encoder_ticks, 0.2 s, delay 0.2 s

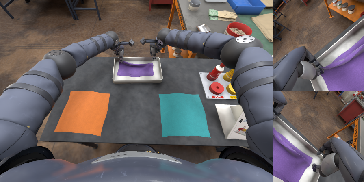R joints 81 17 -108 56 72 -43 45, 702 -106 938, -10 0 -99, 98 15 -10, 18, tips 15 24 124, 15 70 126, 6 44 74, -10 41 65, -21 39 59. L joints 72 8 -95 34 75 -48 29, 713 102 896, -20 0 -98, -97 10 20, 0, tips 16 -38 125, 17 -51 125, 6 -45 63, -10 -43 56, -22 -42 51. Torso joints 809. Base. Head 0 60. Camera 117 0 1504, 50 0 -87, 0 -100 0
2974,2243,818,2690,2870,1559,2555,18,15,24,124,15,70,126,6,44,74,-10,41,65,-21,39,59,2872,2134,964,2437,2900,1504,2374,0,16,-38,125,17,-51,125,6,-45,63,-10,-43,56,-22,-42,51,809,0,0,2048,2048,2732

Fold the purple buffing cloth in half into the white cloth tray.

2974,2243,818,2689,2870,1559,2555,18,15,24,124,15,70,125,6,44,74,-10,41,65,-21,39,59,2856,2100,978,2367,2913,1518,2329,0,17,-63,114,21,-26,113,6,-45,62,-10,-43,56,-21,-41,52,809,0,0,2048,2048,2730
